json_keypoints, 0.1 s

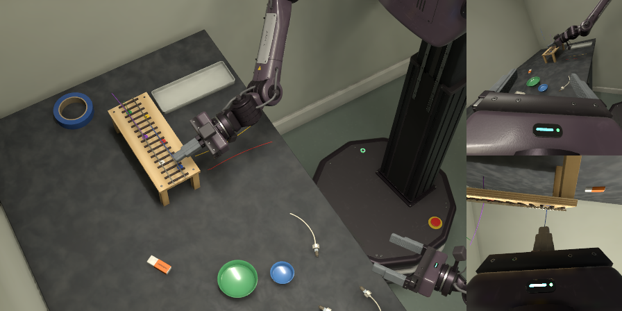R 681 -168 991, 97 -9 -24, 5 98 -18, 0. L 476 367 1065, 41 -91 -7, -84 -35 -41, 110. Base. Camera 1132 741 2604, -30 -44 -85, -80 60 -3
{"right": {"points": [565.0, -157.4, 1019.8, 680.6, -178.1, 993.3, 681.6, -158.4, 989.7]}, "left": {"points": [427.3, 476.2, 1073.1, 421.8, 344.4, 1037.9, 531.2, 389.6, 1091.7]}, "base": [0.0, 0.0, 0.000]}

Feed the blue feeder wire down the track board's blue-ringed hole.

{"right": {"points": [563.5, -156.4, 1009.3, 680.2, -177.4, 988.4, 681.3, -157.8, 984.7]}, "left": {"points": [427.3, 476.4, 1073.0, 421.9, 344.6, 1037.9, 531.2, 389.9, 1091.7]}}
